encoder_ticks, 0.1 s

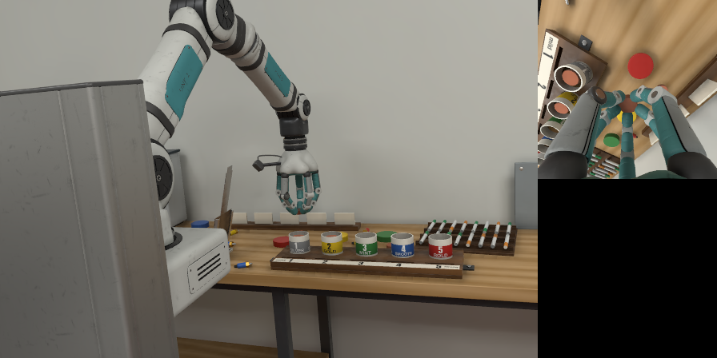R joints 6 39 86 0 57 15, 657 -57 99, -4 1 -100, 93 -36 -4, 23, tips 0 -19 147, 19 -6 147, 12 16 147, -11 15 146, -18 -6 146. Torso joints 683. Base. Camera -591 -510 427, 91 38 -18, 37 -92 -9
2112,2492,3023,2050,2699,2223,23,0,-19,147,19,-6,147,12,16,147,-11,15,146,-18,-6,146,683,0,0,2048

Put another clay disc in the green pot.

2152,2482,3031,2037,2701,2082,8,0,-9,142,6,-2,140,4,4,140,-3,4,140,-6,-2,140,683,0,0,2048
